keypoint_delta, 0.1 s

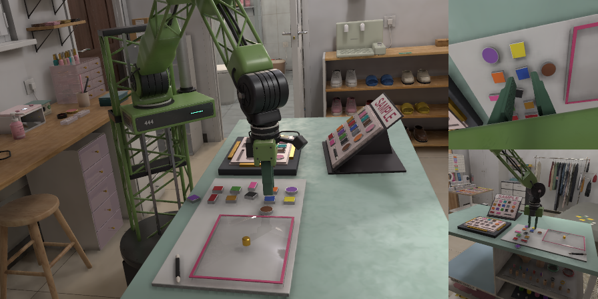R 62 458 939, 0 100 0, -16 0 -99, 30. Base. Camera 495, -3 34 94, 100 10 0

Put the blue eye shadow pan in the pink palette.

R500504501500500499501500499 B500500500
